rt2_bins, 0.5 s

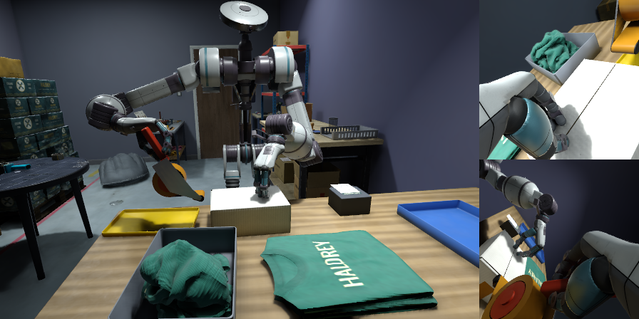R 603 -361 279, 50 43 -75, -1 87 49, 16, tips 23 42 153, 30 78 154, 6 78 154. L 616 -14 125, 1 -2 -100, -89 46 -2, 15, tips 21 -40 153, 30 -75 154, 6 -75 155. Base. Camera 1473 -172 473, -96 8 -26, 9 100 -3

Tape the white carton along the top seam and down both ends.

0 128 128 124 128 128 128 253 128 128 128 128 128 128 128 128 128 128 128 128 128 128 128 215 129 128 129 128 128 129 128 128 128 128 128 128
